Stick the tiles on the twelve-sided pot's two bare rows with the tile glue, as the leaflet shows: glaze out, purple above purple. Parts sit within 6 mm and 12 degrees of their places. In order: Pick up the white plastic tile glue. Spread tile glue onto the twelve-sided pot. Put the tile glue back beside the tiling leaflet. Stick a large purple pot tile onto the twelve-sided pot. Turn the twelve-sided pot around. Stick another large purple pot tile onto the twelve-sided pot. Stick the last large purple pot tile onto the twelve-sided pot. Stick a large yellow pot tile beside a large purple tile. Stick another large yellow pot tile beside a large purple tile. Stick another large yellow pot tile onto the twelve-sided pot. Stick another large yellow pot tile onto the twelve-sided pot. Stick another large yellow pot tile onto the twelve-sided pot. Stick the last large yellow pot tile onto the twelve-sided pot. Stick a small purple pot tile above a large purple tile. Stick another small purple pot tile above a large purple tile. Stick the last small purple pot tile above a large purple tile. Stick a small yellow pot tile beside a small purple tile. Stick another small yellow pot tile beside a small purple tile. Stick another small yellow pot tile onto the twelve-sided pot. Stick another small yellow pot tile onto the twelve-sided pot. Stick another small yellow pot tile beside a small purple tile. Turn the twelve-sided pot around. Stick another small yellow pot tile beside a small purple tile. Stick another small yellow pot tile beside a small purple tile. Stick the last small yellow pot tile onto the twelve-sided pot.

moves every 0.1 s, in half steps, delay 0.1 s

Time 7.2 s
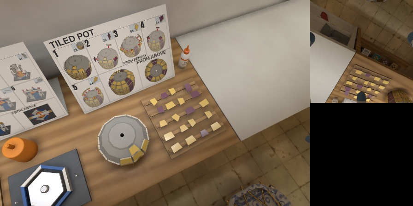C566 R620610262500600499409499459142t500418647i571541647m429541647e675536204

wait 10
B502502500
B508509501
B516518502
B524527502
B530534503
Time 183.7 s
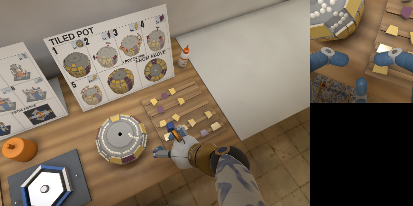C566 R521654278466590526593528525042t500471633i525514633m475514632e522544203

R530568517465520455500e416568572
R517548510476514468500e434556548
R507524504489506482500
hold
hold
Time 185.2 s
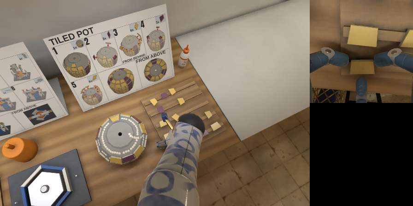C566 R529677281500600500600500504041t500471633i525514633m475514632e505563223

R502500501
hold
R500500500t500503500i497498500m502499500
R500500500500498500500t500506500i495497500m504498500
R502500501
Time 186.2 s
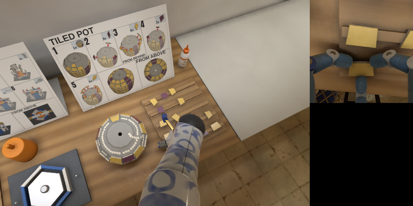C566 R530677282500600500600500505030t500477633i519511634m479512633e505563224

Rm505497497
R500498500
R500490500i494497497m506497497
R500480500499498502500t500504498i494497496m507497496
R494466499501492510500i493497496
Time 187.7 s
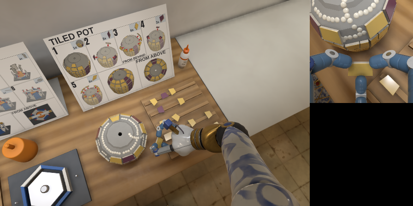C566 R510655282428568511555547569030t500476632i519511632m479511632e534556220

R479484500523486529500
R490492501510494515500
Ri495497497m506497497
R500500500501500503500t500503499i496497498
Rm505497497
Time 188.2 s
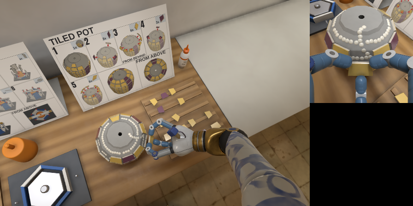C566 R505651282414549513537544582030t500476632i519511632m479511632e540560223

hold
R498500499
R490502501499500497500
R482504504499500493500
R476506505500500491500
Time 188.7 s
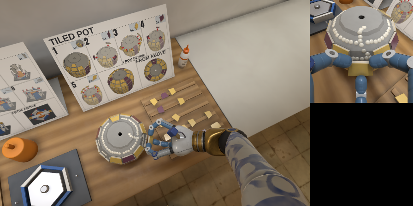C566 R504651282414549513537544582030t500476633i519510633m480511632e540560224

R476508505500500491500
R480506503
R487504502
R495502502
hold
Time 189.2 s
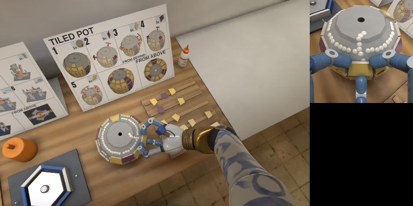C566 R499653283416553513539542582030t500476633i519510633m480511632e537559223

hold
Rt500502499i498499499m502499499
Rt500499500i499500500m501500500
Ri501500500m499501500
Rt500498500i502501500m498501500
Rt500498500i503502500m497502500
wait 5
R505496498t500497500i502501500m496502501
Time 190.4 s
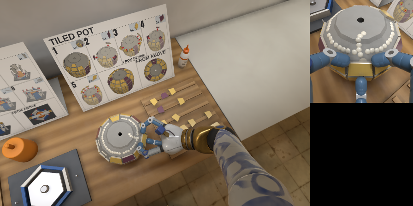C566 R499653284416553513539542582036t500474633i522512633m477513632e537559223

R515492497501498498500
R536492502504496493500t500498500i503502500m498501500
R555496508511490485500m501500500
R578504516521480471500i501502500m501500500
R595514526528472458500i500501500
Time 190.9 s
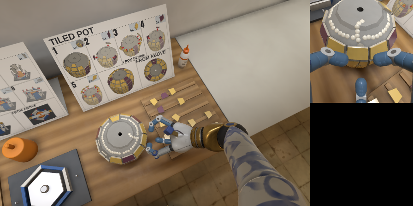C566 R508652284420559511537534586041t500471633i525513633m475514632e538558222

R606522532530462450500
R610528537529456445500
R611528539527452444500
R612528538524450445500
R612528538518448444500
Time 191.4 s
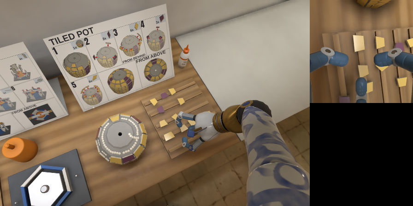C566 R538659293451587506507497600041t500471633i525514633m475514632e539562226

R607528537513446445500
R603528537508446449500
R596526533503450454500e488542534
R571520524500460463500
R546514517500474475500
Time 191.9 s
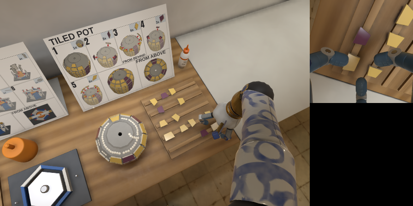C566 R566667302491600500459496591041t500471633i525514633m475514632e539571234

R523506508501488487500
hold
hold
R500500500501500498500
hold
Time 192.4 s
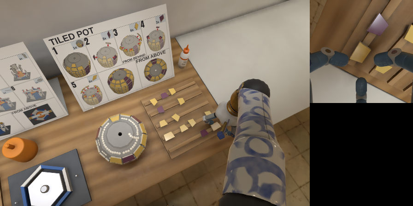C566 R571668303500600500451500587041t500471633i525514633m475514632e537574236

hold
R499508502
R497518501500498500500
R497528501
R496534503
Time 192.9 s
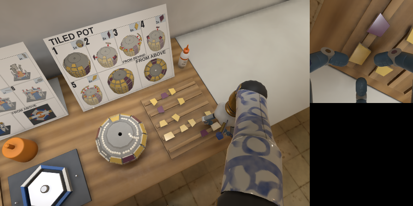C566 R570671303500600500450500587041t500471633i525514633m475514632e537575237

R498532503
R499522502
R500510500
hold
hold
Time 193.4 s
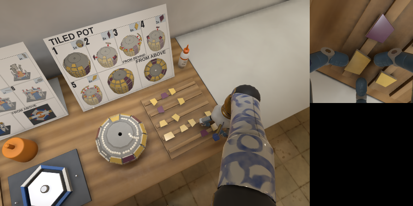C566 R570677304500600500450500587041t500471633i525514633m475514632e538578238

hold
R501502498t500506500i495498500m504498500
R501502498500502500500
Ri495498500m504498500
R500500500t500503500i496497500m504497500
Rt500502500i496497500m504497500
Rt500498500i500499500m502499500
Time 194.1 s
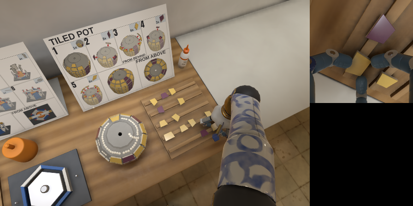C566 R570677304500600500451500587031t500477633i520512633m479512633e538578238

Rt500500499i497498498m502499499
Rt500502498i495497496m504498497
R500500500
R500490500t500504498i494497497m505497497
R499478497t500505498m506497497
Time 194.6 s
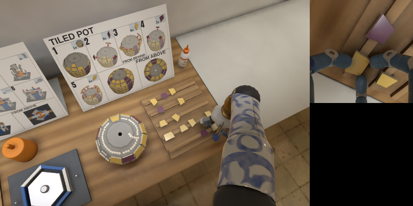C566 R570677304500600500451500587030t500476632i519511632m480511632e538578238

R492460486503504499500i493496497m507496497
R480444470504510497500t500506497i493495496m507496496
R463434447505518496500m508495496
R450430430507524495500
R443428418509526496500
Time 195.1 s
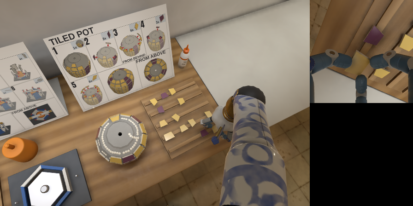C566 R567668299502600502456499590030t500476633i519511633m480511633e532566231

R440428411509528496500
R438430410509530496500
R438430410509530496500
R435432411509530496500
R431436415508530498500
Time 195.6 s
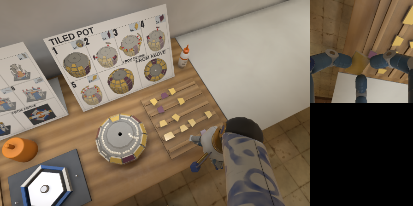C566 R550647275508599512482490598030t500476633i519511633m480511633e521544202

R421452424510530499500
R408468430511530497500
R395484438513530498500
R385494447512530500500
R379498457512528500500
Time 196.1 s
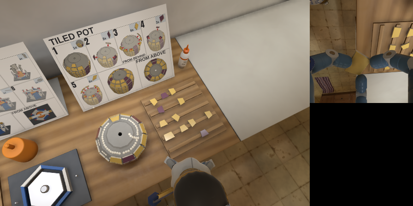C566 R527636255515597520508479597030t500476633i519511633m480511633e528536173

R377498470513528501500
R379500491515528502500
R379502515515528502500
R381506532519526499500
R388512540528524495500
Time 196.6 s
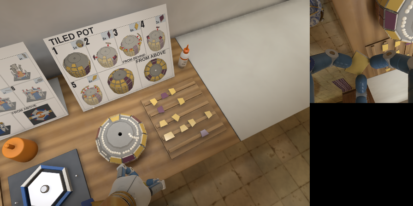C566 R500636249522594527530468590030t500476633i519511633m480511633e520536175

R403528542542522487500
R416544542554518478500i493494496m507494495
R431552541562514471500e351568512
R442554538564512472500
R456542530554506478500
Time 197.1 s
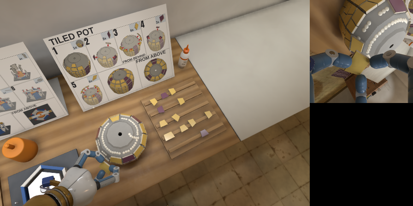C566 R473644262544572553539431561030t500476633i519511633m480511633e490547184

R472528521538502485500
R488514509520500493500
hold
R500500500
hold
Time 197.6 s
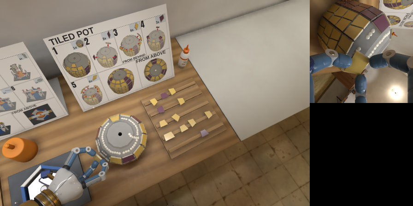C566 R467651267554549568532413537030t500476633i519511633m480510633e470560183

hold
R504504505501500498500
R511510509
R515514513499500497500
R517514514500500496500
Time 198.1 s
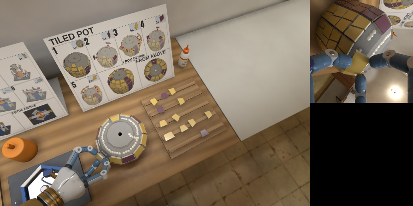C566 R469652268554548569531412537030t500476633i519511633m480510633e470561184

R514512512
R507506508
R503502504
hold
hold
hold
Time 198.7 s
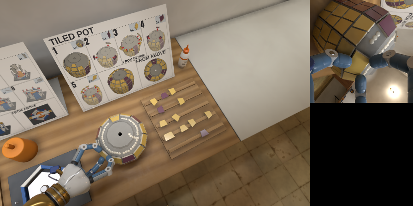C566 R471654270555547569529412537030t500476633i519511633m480510633e468563185

Rt500503499i497497498m504497498
Rt500501500i499500500m501500500
Rt500499500i501501500m499501500
Rt500498500i502501500m498501500
Rt500497500i503501500m497501500
hold
Rt500497500
hold
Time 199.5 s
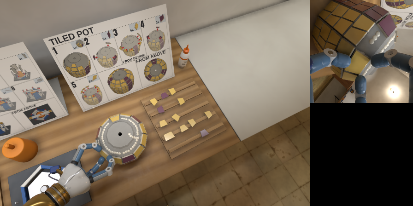C566 R471654270555547569529412537034t500474632i521512633m478511633e468563185

Rt500498501
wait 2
R497496496t500496501i502502500m498502500
R494490490t500495501
R493478487493496496500t500498500i503502500
R498462487483490490500t500502499
R511442497467480481500i501501499
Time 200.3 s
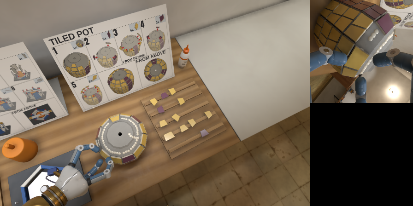C566 R470652269555548569528412539042t500469633i524513633m475513633e470561184

R524426507454470472500
R535418515447462468500t500501500
R539414517444458469500m500501499
R542414519444454469500
R547420522444452469500
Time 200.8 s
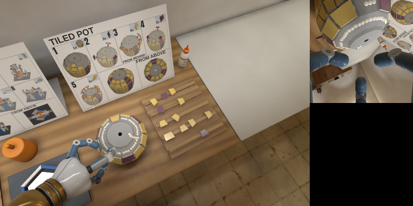C566 R476633270548563561492434574041t500471632i525514632m475514633e491546184

R556440527446448470500
R566460533447444472500
R577478539449442476500
R585492541450440479500
R587502542453438481500
